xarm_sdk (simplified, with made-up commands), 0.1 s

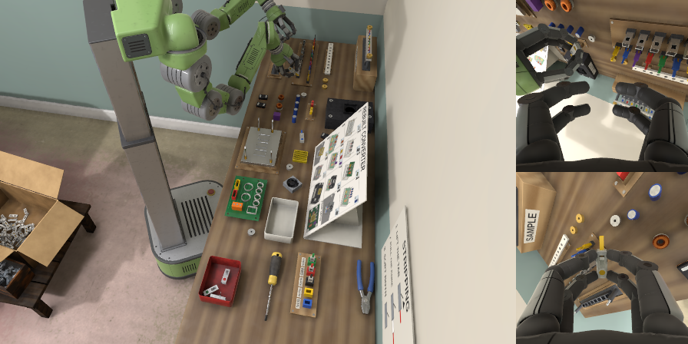R 573 129 960, 52 8 -85, -82 -23 -52, 10, tips 19 -13 146, 18 13 146, -18 13 146, -18 -13 146. L 611 245 1037, 38 -70 -60, 63 67 -39, 33, tips 18 25 131, 18 -24 130, -18 -24 131, -18 23 130. Base. Camera -37 -1153 1990, 21 59 -78, 94 -33 0
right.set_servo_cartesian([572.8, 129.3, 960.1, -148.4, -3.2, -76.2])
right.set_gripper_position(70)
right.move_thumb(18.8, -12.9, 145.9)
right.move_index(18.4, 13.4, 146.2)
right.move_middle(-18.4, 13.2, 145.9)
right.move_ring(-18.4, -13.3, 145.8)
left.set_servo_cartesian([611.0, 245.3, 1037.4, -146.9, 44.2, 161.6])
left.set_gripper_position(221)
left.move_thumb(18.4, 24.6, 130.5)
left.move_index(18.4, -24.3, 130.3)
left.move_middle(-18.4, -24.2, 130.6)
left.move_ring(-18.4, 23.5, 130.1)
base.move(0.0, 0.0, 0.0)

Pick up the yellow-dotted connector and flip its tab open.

right.set_servo_cartesian([575.2, 129.0, 963.8, -144.0, -3.8, -76.5])
right.set_gripper_position(1)
right.move_thumb(18.7, 11.2, 132.7)
right.move_index(18.4, -22.2, 125.0)
right.move_middle(-18.4, -21.1, 125.2)
right.move_ring(-18.4, 20.4, 125.8)
left.set_servo_cartesian([612.0, 245.6, 1036.5, -146.8, 44.1, 161.6])
left.set_gripper_position(223)
left.move_thumb(18.4, 24.8, 131.3)
left.move_index(18.4, -24.8, 130.9)
left.move_middle(-18.4, -24.3, 130.7)
left.move_ring(-18.4, 22.7, 130.1)
base.move(0.0, -0.1, 0.0)
